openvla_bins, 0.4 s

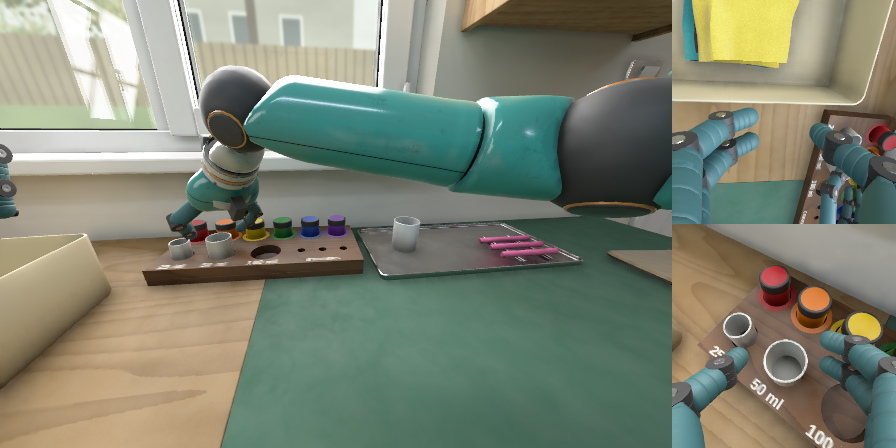R -204 3 382, -50 46 73, 71 -26 65, 59, tips 0 -39 146, 12 37 147, -12 38 147. L -329 -4 196, -3 85 53, -20 -52 83, 42, tips 0 30 145, 12 -29 147, -12 -29 147. Base. Head -12 22. Camera 234, 0 -93 -37

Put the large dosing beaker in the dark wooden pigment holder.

145 113 122 128 128 128 121 128 128 128 128 128 128 128 128 128 128 128 128 128 128 128 84 128 128 128 128 128 128 128 128 128 128 128 128 128 128
